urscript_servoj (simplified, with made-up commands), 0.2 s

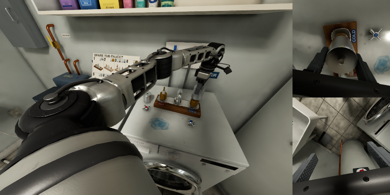R joints -12 133 39 94 -45 104 -151, 359 -310 420, 0 0 -100, 0 100 0, 110. L joints 92 24 -85 37 -93 95 -63, 613 281 164, 0 0 -100, -97 -24 0, 57. Torso joints 438. Base. Head 55 38. Camera 90 71 474, 46 64 -61, 82 -58 0
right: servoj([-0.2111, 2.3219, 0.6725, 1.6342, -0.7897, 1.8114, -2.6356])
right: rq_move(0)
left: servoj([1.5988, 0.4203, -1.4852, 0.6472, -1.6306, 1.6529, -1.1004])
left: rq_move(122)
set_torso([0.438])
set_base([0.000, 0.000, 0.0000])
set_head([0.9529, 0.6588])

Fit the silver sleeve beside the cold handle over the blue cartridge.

right: servoj([-0.2103, 2.3214, 0.6725, 1.6351, -0.7897, 1.8115, -2.6351])
left: servoj([1.5415, 0.4281, -1.4910, 0.6610, -1.6373, 1.5933, -1.0952])
left: rq_move(145)
set_base([0.000, 0.000, -0.0003])
